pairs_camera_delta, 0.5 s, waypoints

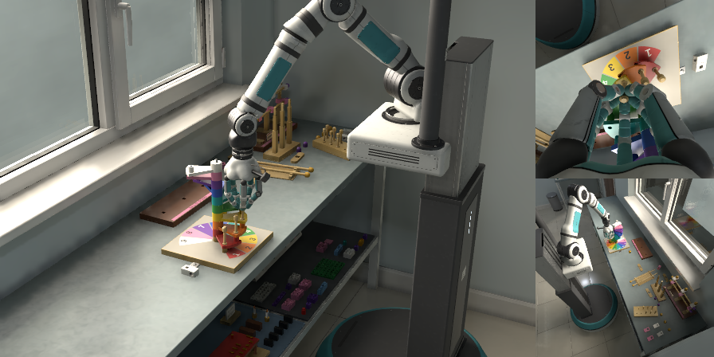R -73 72 2239, -2 91 42, -98 -11 18, 11, tips 0 -15 147, 13 -4 148, 8 10 147, -8 10 147, -13 -4 148. Base. Camera 1865, 0 -91 -41

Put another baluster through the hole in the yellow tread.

position x=+1 y=-10 z=-4 grip=+14 thumb thumb_x=+0 thumb_y=-8 thumb_z=+0 index index_x=+9 index_y=-3 index_z=-1 middle middle_x=+5 middle_y=+7 middle_z=+0 ring ring_x=-5 ring_y=+6 ring_z=+0 little little_x=-8 little_y=-3 little_z=-1
